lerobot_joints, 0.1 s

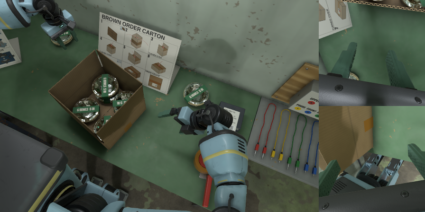R joints 124 74 -123 101 -44 70 11, 398 -333 255, -9 64 -76, -1 -76 -65, 110. L joints 112 33 -94 81 -79 91 -63, 534 192 312, -1 -6 -100, -93 36 -1, 48. Torso joints 504. Base. Camera 121 -407 1054, 37 17 -91, 41 -91 0
{"right_j1.pos": 123.8, "right_j2.pos": 74.0, "right_j3.pos": -123.3, "right_j4.pos": 100.8, "right_j5.pos": -44.5, "right_j6.pos": 69.8, "right_j7.pos": 11.3, "right_grip.pos": 100, "left_j1.pos": 111.6, "left_j2.pos": 33.3, "left_j3.pos": -94.1, "left_j4.pos": 81.0, "left_j5.pos": -79.1, "left_j6.pos": 91.0, "left_j7.pos": -63.2, "left_grip.pos": 44, "t1.pos": 503.7, "forward.pos": 0.0, "left.pos": 0.0, "turn_left.pos": 0.0}

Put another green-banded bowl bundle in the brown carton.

{"right_j1.pos": 123.6, "right_j2.pos": 73.9, "right_j3.pos": -123.3, "right_j4.pos": 100.7, "right_j5.pos": -44.4, "right_j6.pos": 69.8, "right_j7.pos": 11.2, "right_grip.pos": 100, "left_j1.pos": 111.6, "left_j2.pos": 38.3, "left_j3.pos": -96.4, "left_j4.pos": 76.2, "left_j5.pos": -78.4, "left_j6.pos": 88.8, "left_j7.pos": -55.8, "left_grip.pos": 44, "t1.pos": 504.2, "forward.pos": 0.1, "left.pos": -0.1, "turn_left.pos": 0.0}
